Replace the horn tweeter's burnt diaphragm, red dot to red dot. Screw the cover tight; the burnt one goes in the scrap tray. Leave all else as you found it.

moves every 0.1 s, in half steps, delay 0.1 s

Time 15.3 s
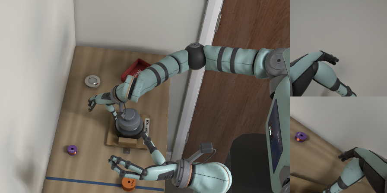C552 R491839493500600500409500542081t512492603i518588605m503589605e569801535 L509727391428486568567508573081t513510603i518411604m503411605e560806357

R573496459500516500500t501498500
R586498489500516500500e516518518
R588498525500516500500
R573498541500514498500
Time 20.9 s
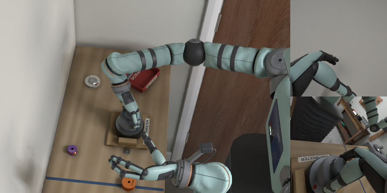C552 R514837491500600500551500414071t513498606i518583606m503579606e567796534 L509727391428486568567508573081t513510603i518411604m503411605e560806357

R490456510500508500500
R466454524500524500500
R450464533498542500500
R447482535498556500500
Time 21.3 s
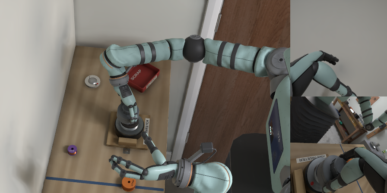C552 R510829494500600500543500410071t513498606i518583606m503579606e566791535 L509727391428486568567508573081t513510603i518411604m503411605e560806357

R452494533498564500500
R458498531498566502500
R462498527500568502500
R464498525498568500500
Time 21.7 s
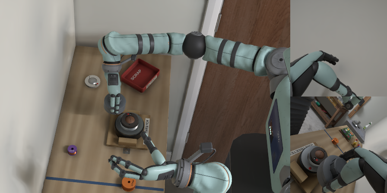C552 R499828501500600498499498400071t513498606i518583606m503579606e567790538 L509727391428486568567508573081t513510603i518411604m503411605e560806357

R464500525498566500500
R462504525498566500500
R462508525498568500500
R460514525498568500500
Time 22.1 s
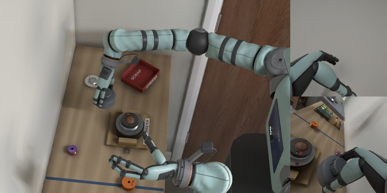C552 R490828507500600497450497413071t513498606i518583606m503579606e570791543 L509727391428486568567508573081t513510603i518411604m503411605e560806357

R462532525498564500500
R466554524498560500500
R476568518500546500500
R490572508500524500500
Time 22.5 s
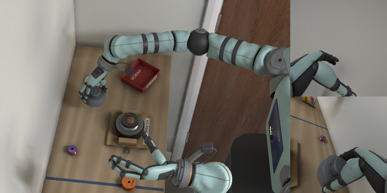C552 R481836513500600495415497447071t513498606i518583606m503579606e571793543 L509727391428486568567508573081t513510603i518411604m503411605e560806357

R500564500
R504546498
R504526500
R504516500
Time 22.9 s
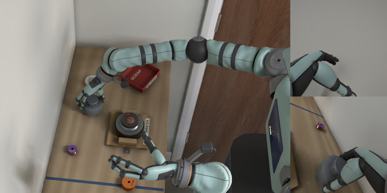C552 R479850514500600495410498456071t513498606i518583606m503579606e571799540 L509727391428486568567508573081t513510603i518411604m503411605e560806357

R504508500
hold
hold
Rt500508501i499495501m500496500
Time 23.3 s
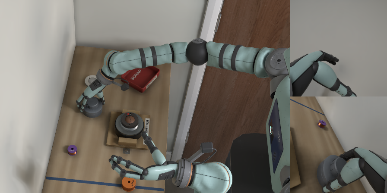C552 R479853514499600495410497456071t513498606i518583606m503579606e571801539 L509727391428486568567508573081t513510603i518411604m503411605e560806357

R502496498t499500500i500499500m500499500
Rt500499500i500501500m500501500
Rt500499500i500502500m500502500
Rt500499500m500503500
R504492500t500499500m500503500
R504478500
